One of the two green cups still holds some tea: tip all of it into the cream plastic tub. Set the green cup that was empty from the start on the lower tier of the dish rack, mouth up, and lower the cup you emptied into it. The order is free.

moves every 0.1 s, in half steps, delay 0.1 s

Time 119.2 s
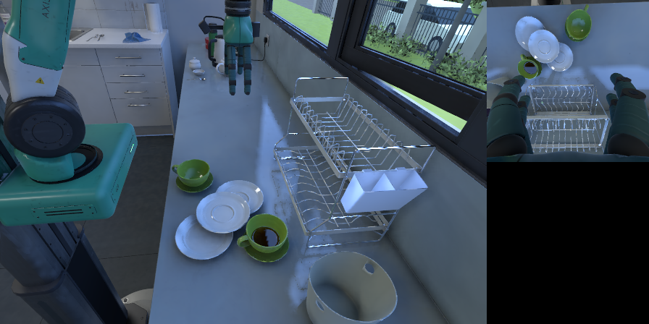C538 R495562419500600500487500599126t518426647i518574647m482574647r482426647e436472381

hold
R497506499497502499500
R495516498493506499500
R488536499485512496500
R484556499475518495500
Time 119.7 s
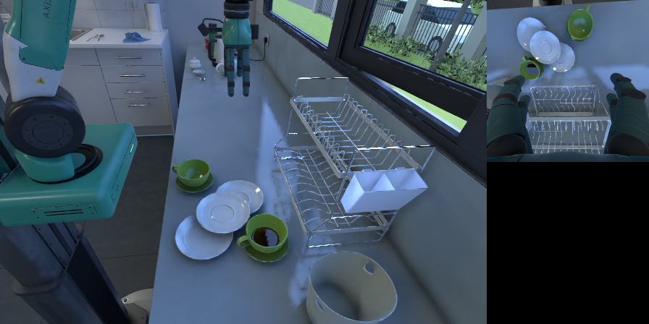C538 R494566419501600493493507599126t518426647i518574647m482574647r482426647e437473382

R477574498468522489500
R472584498462524483500
R470586497463524476500
R470584499466522472500
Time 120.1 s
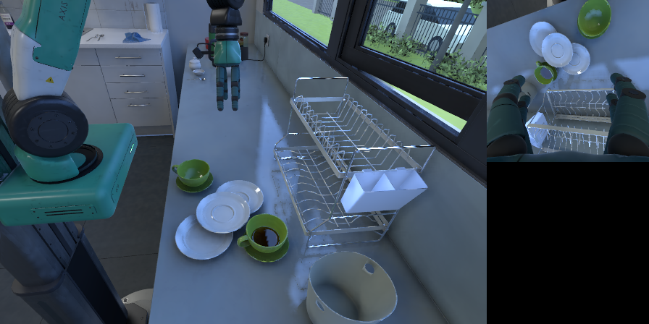C538 R489581418509595471509529595126t518426647i518574647m482574647r482426647e440477393

R470578504472516467500
R472574507478512464500
R470568513483508462500
R471566514487506462500
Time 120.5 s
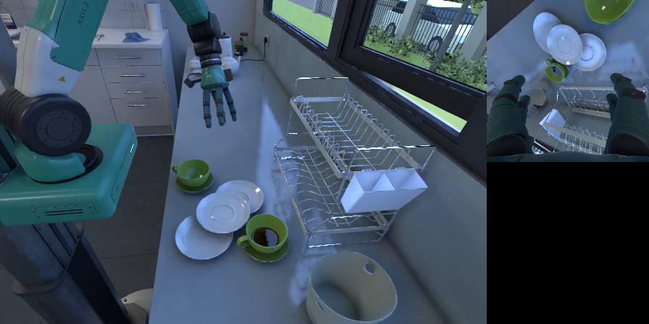C538 R484595419527585454525540588126t518426647i518574647m482574647r482426647e439484408

R469564518494500461500
R465562520501496462500
R460562522507494465500
R456562524511492468500
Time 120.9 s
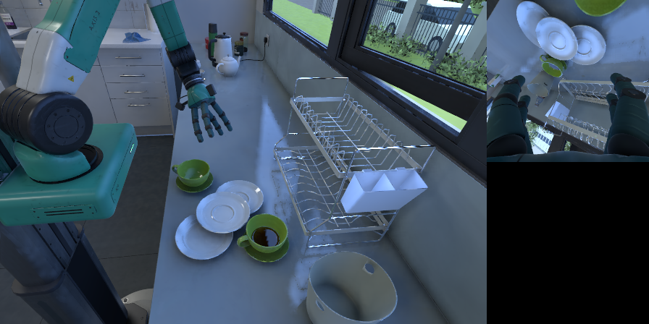C538 R478608422548574453534534588126t518426647i518574647m482574647r482426647e434493422

R452564524515490472500
R446564522520488477500
R441564521522488482500
R435564517524486486500
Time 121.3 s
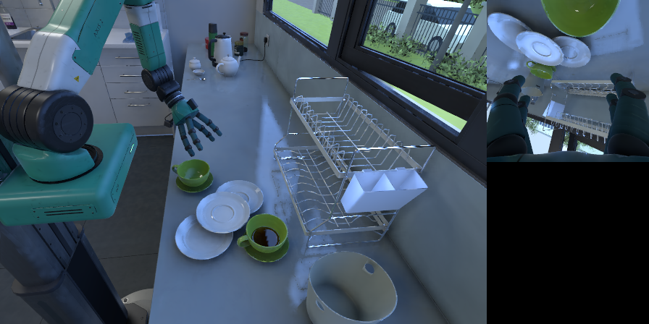C538 R468620428564569466531517594126t518426647i518574647m482574647r482426647e425503435

R434560511522488491500
R437554504521490496500
R452542502517494498500
R466530499512496501500
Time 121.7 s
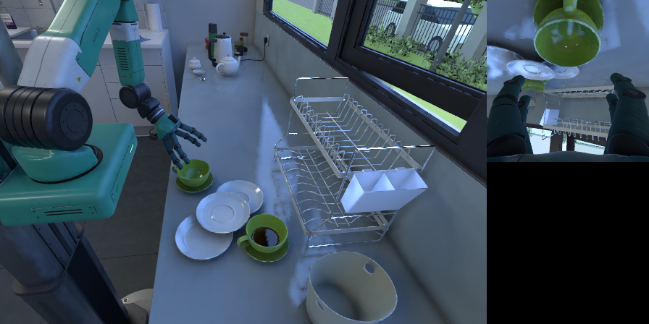C538 R456631430569570481524503597126t518426647i518574647m482574647r482426647e413512443

R482516500507498501500
R493506499
hold
R500500500
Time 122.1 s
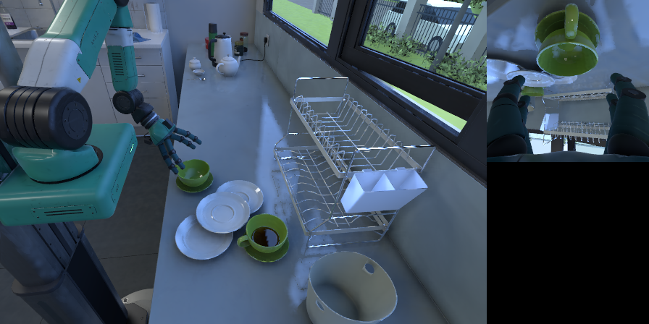C538 R454633430569571484523500597126t518426647i518574647m482574647r482426647e411514445

hold
R503502501
R503508501
R504516500
R508530498500498500500
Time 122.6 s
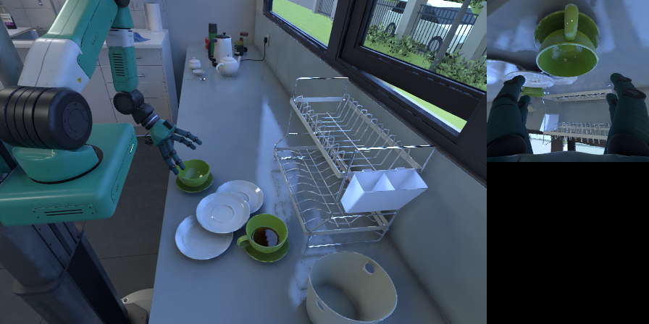C538 R454635430569571484523500597126t518426647i518574647m482574647r482426647e412515446

R511540499
R513548498
R511548499
R510546497
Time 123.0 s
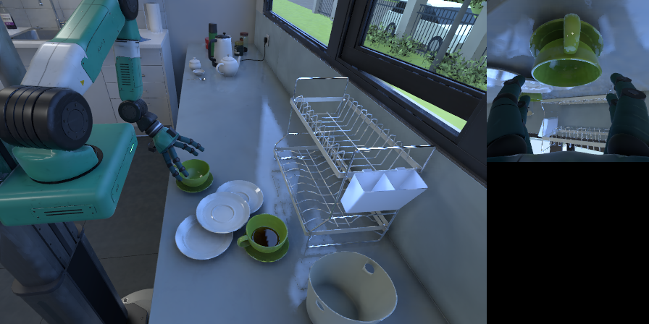C538 R457645429569571484523500597126t518426647i518574647m482574647r482426647e414524450

R508540498
R505534497
R504528498t500507500i500493500m500493500r500507500
R502520499t500512500i500488500m500488500r500512500
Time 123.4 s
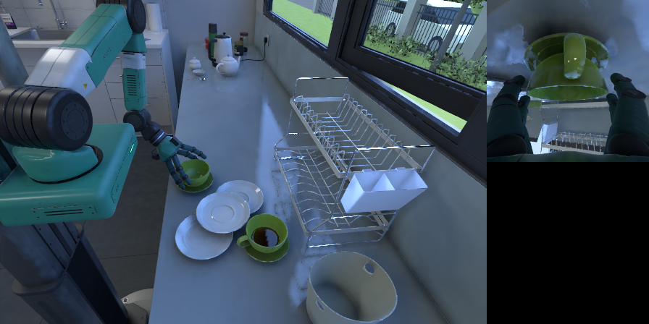C538 R458651429569571484523500597126t518428647i518572647m482572647r482428647e416532453

R502512499t500511500i500489500m500489500r500511500
Rt500508499i500490499m500490499r500510499
Rt500506500i500496500m500501500r500496500
Rt500505500i500496500m500502500
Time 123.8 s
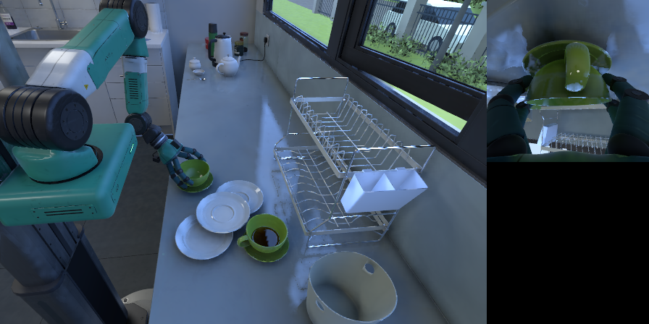C538 R458652429569571484523500597100t518442647i518558647m482562646r482437646e417534453

Rt500498501m500495501r500506501
R500500500t500500502i500488501m500484502r500519502
Rt500509502i500477500m500474501r500529501
Rt500515501i500471499m500468500r500533500
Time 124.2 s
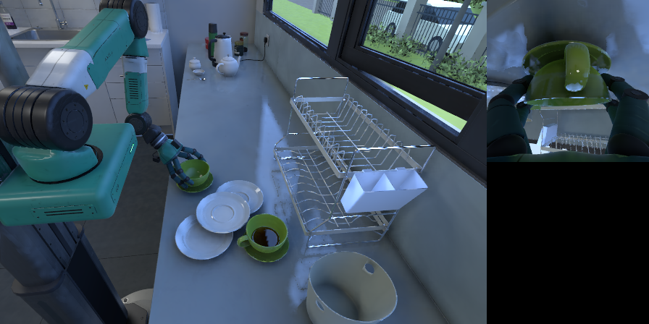C538 R458652429569571484523500597095t518443648i518555647m482560647r482439646e417534453

hold
Ri500472499m500469500
R500498500
R500492500
R500480500
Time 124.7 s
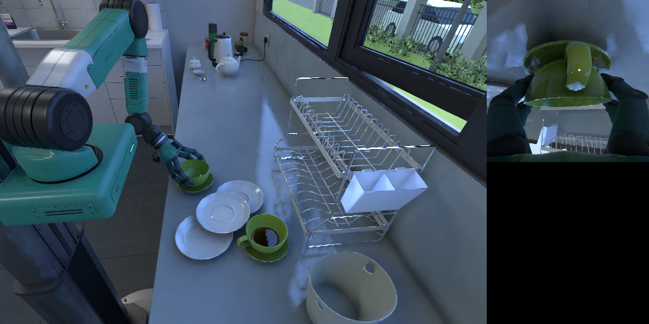C538 R458652429569571484523500597093t519445648i518554647m482560647r482441646e417533453

R500464500
R506450499
R517438498
R539440498498498501500
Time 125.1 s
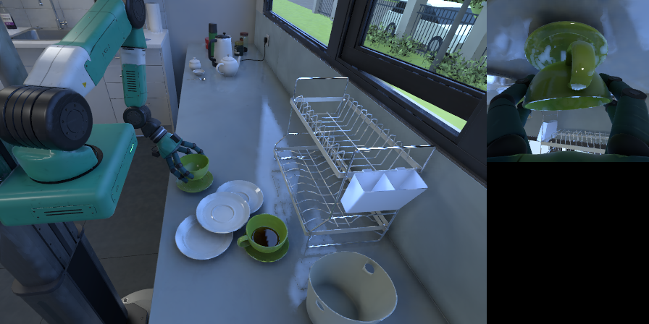C538 R460643429569571484522500597091t519445648i518552647m482559647r482442646e418524449

R564450497498496501500
R587468495500496500500
R602478494500496500500
R611484494500494500500
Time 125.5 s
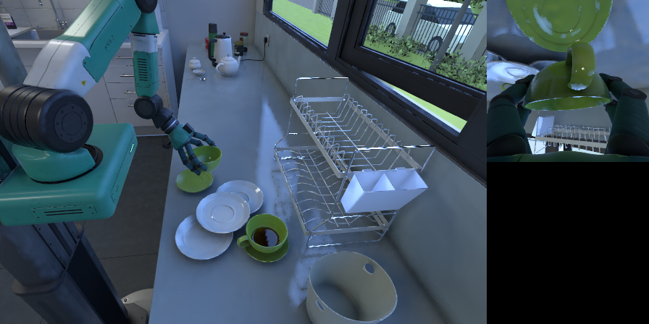C538 R475636428569571486520500598091t519445648i518552647m482559647r482442646e434515441

R615486494499494498500i500476499m500471500
R614486492501494497500
R613486493502494499500
R614486492500492500500
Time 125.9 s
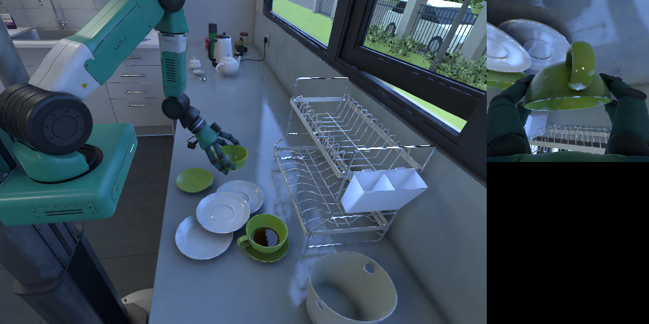C538 R498633427570571489516500599091t519445648i518552647m482559647r482442646e452513430

R614488488500492500500
R613490484500492500500
R613490479502490499500
R612494478500490500500
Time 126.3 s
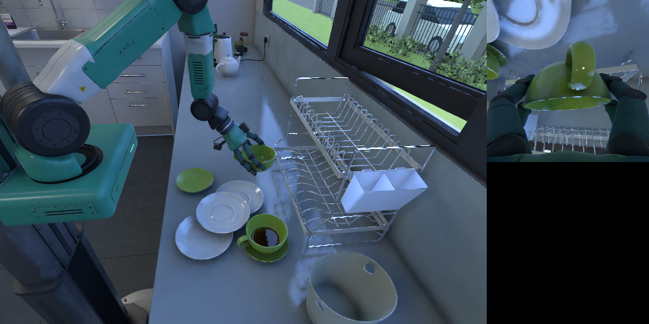C538 R524631423570571493509501600091t519445648i518552647m482559647r482442646e466512418

R607498478500490500500
R602504485500492500500
R593510489502494499500
R579518496
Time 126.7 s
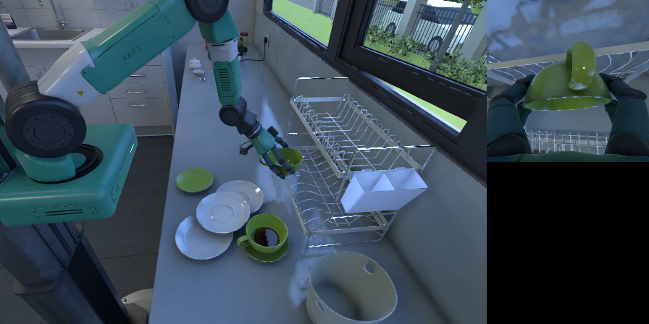C538 R544632420570571497504500600091t519445648i518552647m482559647r482442646e477516408

R562520503
R544518507
R530512505
R516506501
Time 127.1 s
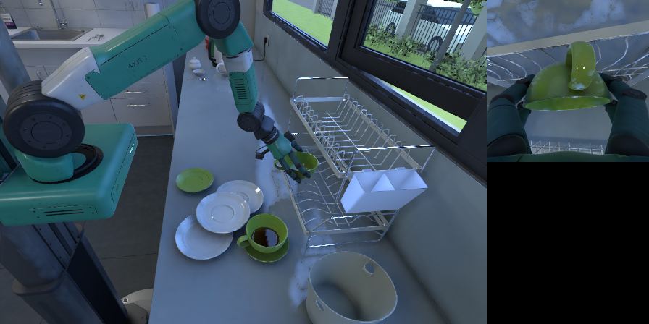C538 R552636421570571497504500600091t519445648i518552647m482559647r482442646e482522407

hold
hold
R498500501
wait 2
R500500500
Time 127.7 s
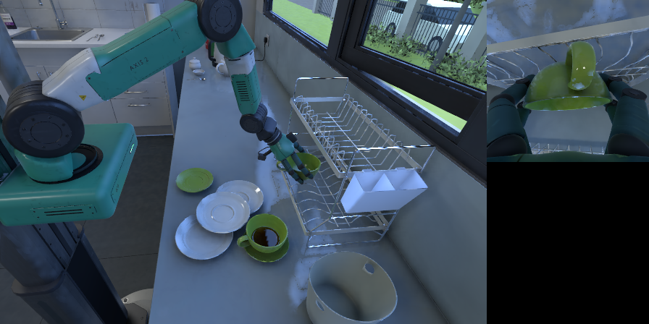C538 R553636421570571497504500600091t519445648i518552647m482559647r482442646e482523407

R500504500501500502500
R502508499502500504500
R502512499505500506500
R503512501505500506500
R503512501505500506500t499507501i501483500m501479501r501521502
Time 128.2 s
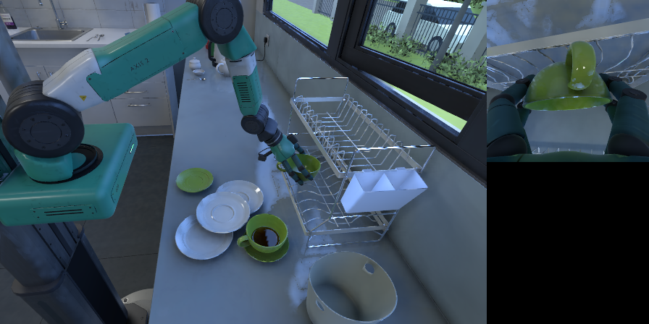C538 R553638421568573498504498600091t519445648i518552647m482559647r482442646e483524406

R500510500t500502500i500495500m500494501r500506501
R500506500504500503500t500499500i500501500m500501500r500499500
Rt500497500i500503500m500503500r500497500
Rt500495500i500506500m500504500r500496500
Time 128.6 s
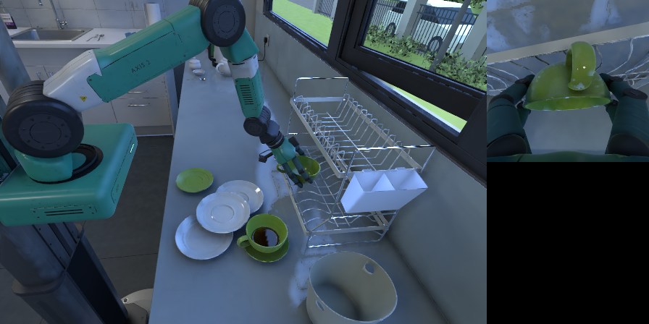C538 R553640421566575500504496600095t519444648i518554647m482561646r482439646e484524405

Rt500484500i500518500m500513500r500485500
Rt500487500i500519500m500513500r500485500
Ri500512499m500507500r500492500
Rt500496498r500501500
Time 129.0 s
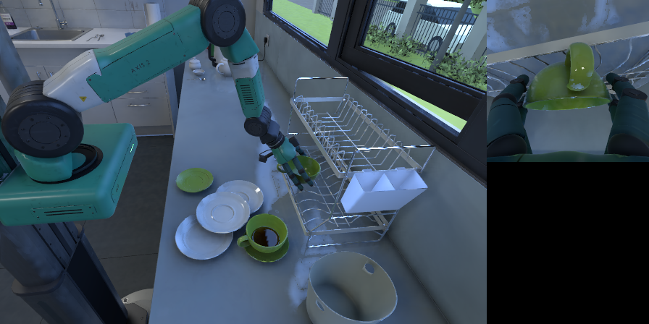C538 R553640421566575500504495600126t519429648i518574647m482575646r482423646e484524405

Rt500498499r500503501
R497496499
R493492499
R482482500
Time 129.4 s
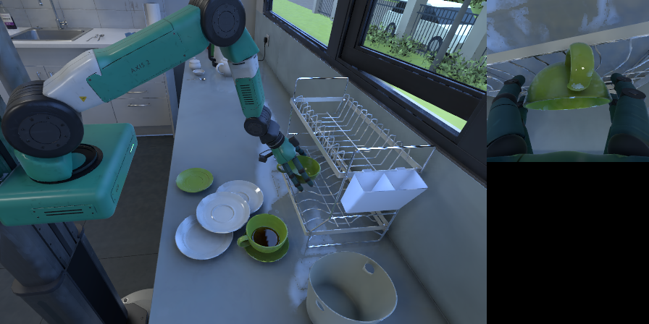C538 R553639421566575500504496600126t519426647i518574647m482574647r482426647e483524405

R469470500
R452456502
R436448503
R429450493
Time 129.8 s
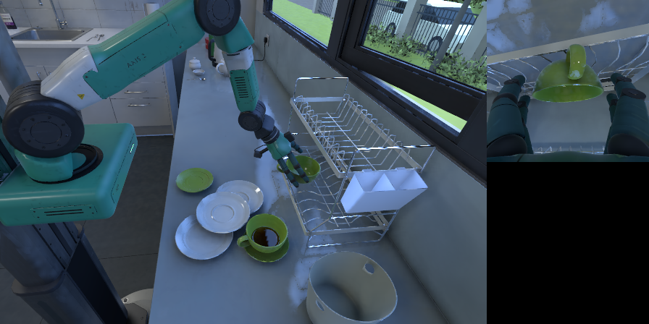C538 R546633421566575501504495600126t519426647i518574647m482574647r482426647e478515406

R429458475498504501500
R437474451497506504500
R446492428498510505500
R455506411499512507500
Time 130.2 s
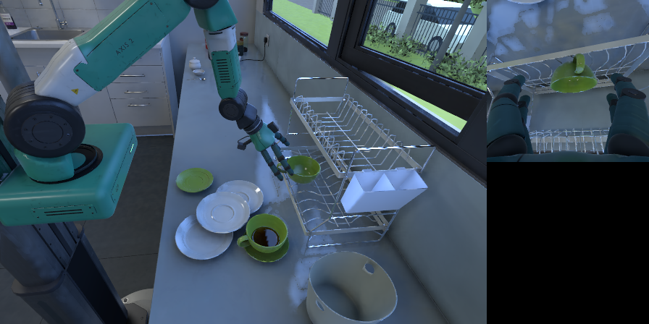C538 R532625415566575498507496600126t519426647i518574647m482574647r482426647e472505403

R462512401499512507500
R462516394499514507500
R463518391498514505500
R464518393496514506500
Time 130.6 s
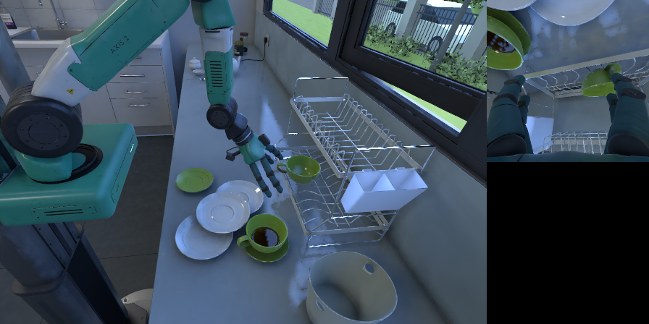C538 R524628395562578493516497599126t519426647i518574647m482574647r482426647e476504393

R465518394497512508500
R469516402499512507500
R471514410498512505500
R477512431497510504500
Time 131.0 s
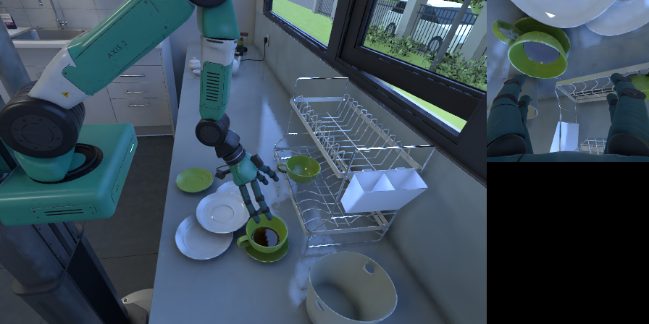C538 R516632372557581486525499597126t519426647i518574647m482574647r482426647e482505381

R484508454
R492504475499504503500
hold
hold
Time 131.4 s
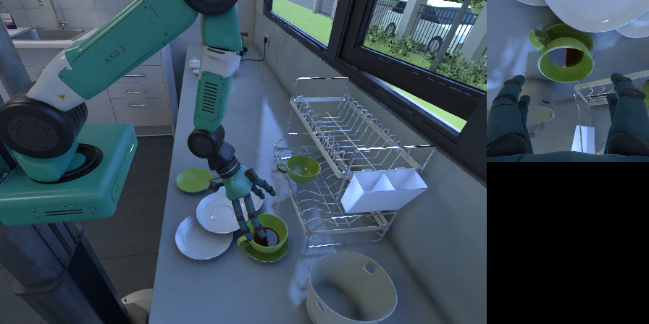C538 R514633365555582484528500596126t519426647i518574647m482574647r482426647e483506376

hold
R502508499499500498500
R504516498499500494500
R510530497497500490500
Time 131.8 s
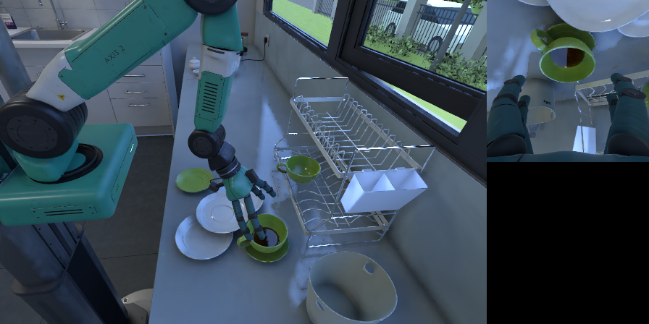C538 R514634365556581483528500596126t519426647i518574647m482574647r482426647e485508377

R513540498496500488500
R514548497496500487500
R513550498497500486500
R510546497496500488500
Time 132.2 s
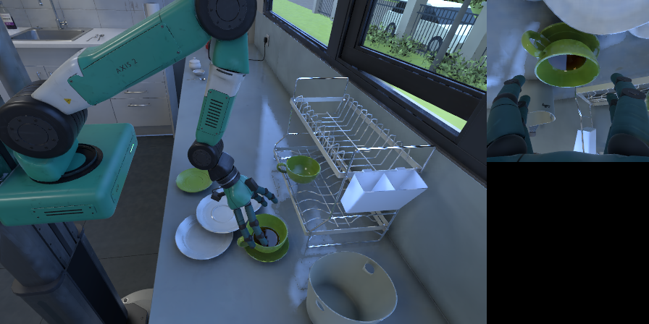C538 R517641365562576482528500596126t519426647i518574647m482574647r482426647e492521379

R508542498497500490500
R505536497498500492500
R504530498499500494500t500505500i500494500m500494500r500506500
R502520499498500496500t500512500i500488500m500488500r500512500
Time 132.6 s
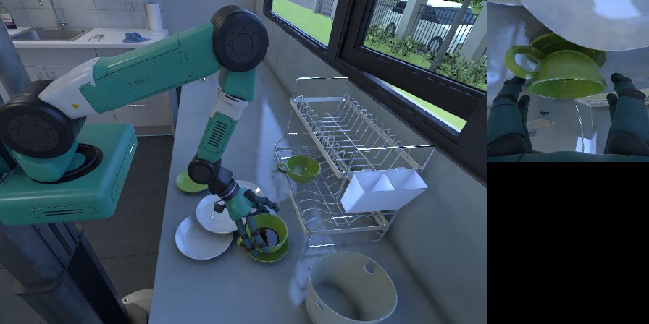C538 R519649364567572480528500596126t519427647i518574647m482574647r482426647e496532381

R503514501t500511500i500489500m500489500
Rt500509499i500489499m500489499r500510499
Rt500506500i500491500m500491500r500498500
Rt500505500i500496500m500501500
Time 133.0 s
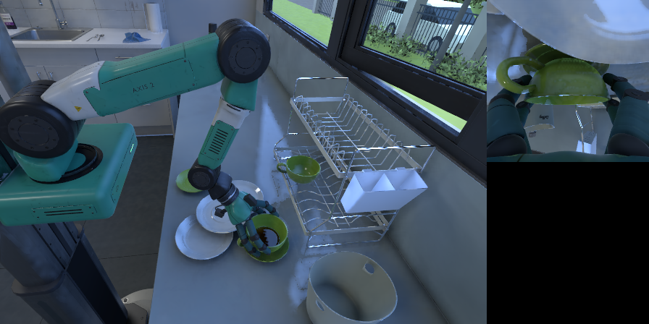C538 R519652364568571480528500596102t519441647i518558647m482560646r482438646e497535381

Rt500499501i500498501m500497501r500505501
Rt500501502i500489501m500486502r500518502
Rt500509502i500477500m500474501r500528501
Rt500514501i500472499m500469500r500532500
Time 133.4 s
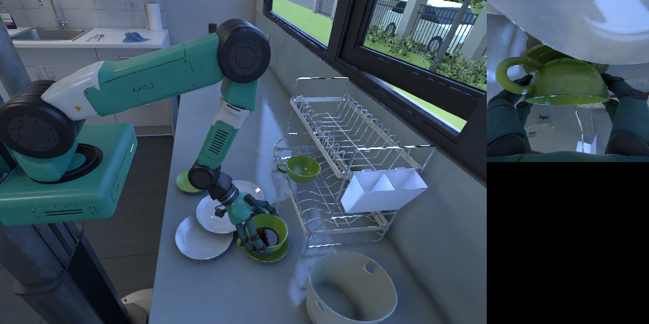C538 R519652364568571480528500596096t519442648i518554647m482559647r482439647e497535381

Ri500474499
Ri500474499
R500496500r500530501
R500492500
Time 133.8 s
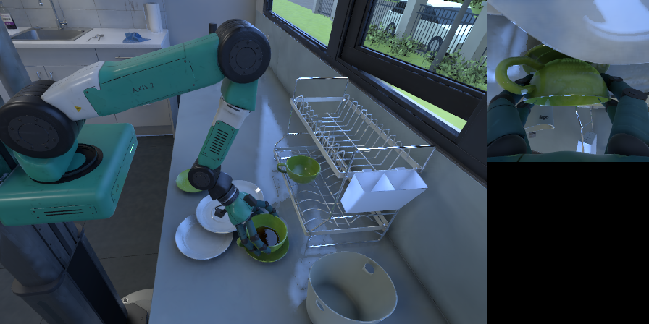C538 R519652364568571480528500596094t519444648i518553647m482558647r482440647e497535381

R500480500
R499464498
R504444494499502498500
R508426485500508500500
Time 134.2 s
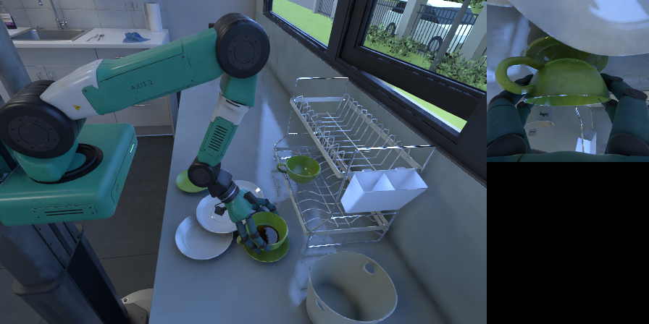C538 R519645364568571480529500596094t519444648i518553647m482558647r482440647e495528380

R516416474500516500500
R526412458500524500500
R534412443500530500500
R541414435500534500500
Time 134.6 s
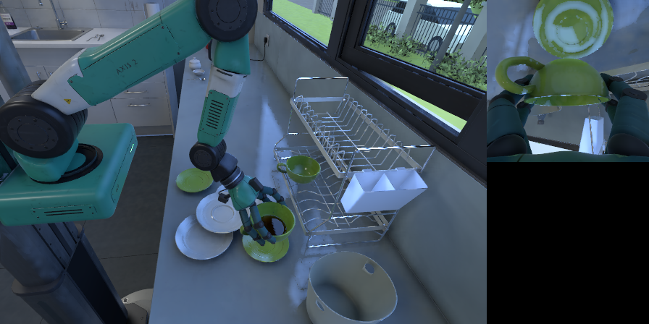C538 R523631357565571472540500592094t519444648i518553647m482558647r482440647e486509375

R545418428498532501500
R547424425494528505500
R549434420490522512500
R552444416487514515500
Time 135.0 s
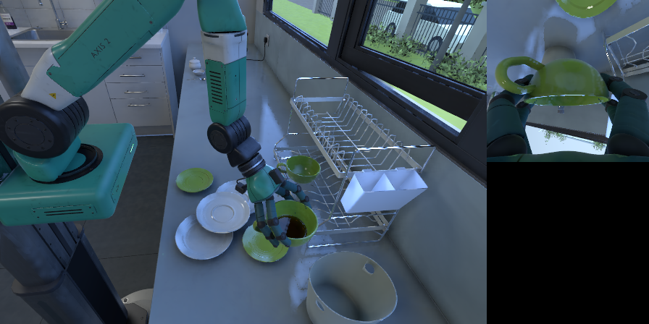C538 R532615342556571457558504582094t519444648i518553647m482558647r482440647e477496366

R551456419487504518500
R545466424486496521500
R538480434485488523500
R531492446486478525500
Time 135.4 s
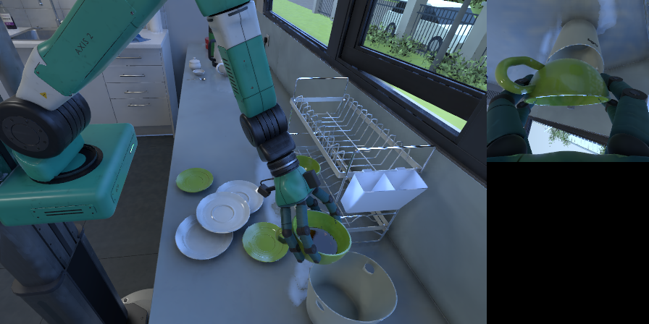C538 R541607326545574450558518579094t519444648i518553647m482558647r482440647e476495358

R527500455487474524500
R521502465490474521500
R515502472492480515500
R511502481495486512500
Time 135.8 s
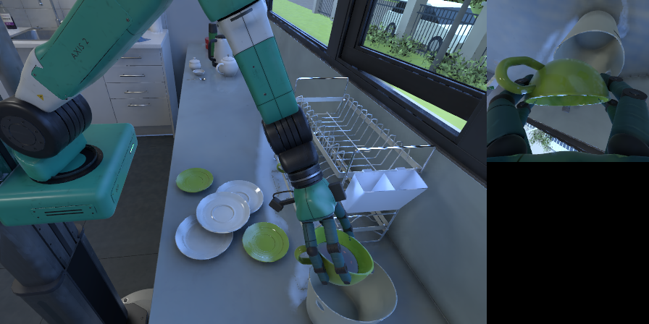C538 R546607318542577451540532586094t519444648i518553647m482558647r482440647e477497352

R506500490496492506500
R503500496
hold
hold
